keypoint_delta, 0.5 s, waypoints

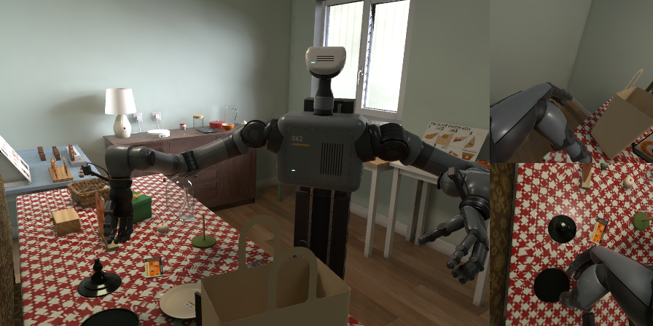R -376 478 949, -3 65 -76, 2 76 65, 35, tips 17 21 124, 26 73 125, 6 73 125, -15 74 121. L 428 406 730, -78 63 -6, -9 -1 100, 96, tips 17 13 122, 29 -106 123, 6 -107 125, -18 -107 121. Base. Camera 715, 0 27 96, 100 -1 0

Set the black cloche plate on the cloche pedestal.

R505542498499496497499503503t500500500i500500500m500500500r500500500 L500500500t500500500m500500500 B500500500
